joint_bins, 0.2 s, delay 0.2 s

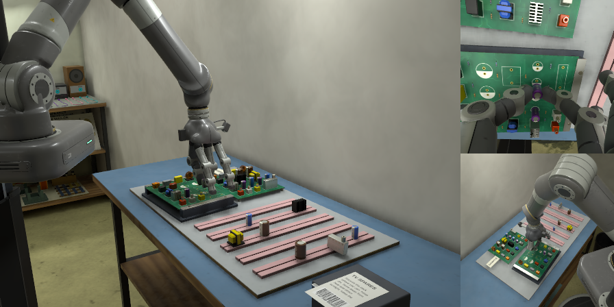R joints -72 39 -39 122 29 38 49, 423 263 884, 4 -6 -100, 60 -79 7, 8, tips 0 -17 175, 30 95 176, 0 15 177, -30 95 176. Torso joints 800. Base. Camera 580 -985 1301, -6 96 -27, 100 5 -3

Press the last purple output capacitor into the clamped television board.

133 130 133 129 134 122 124 0 128 128 128 128 128 128 128 128 128 128 128 128 128 128 128 128
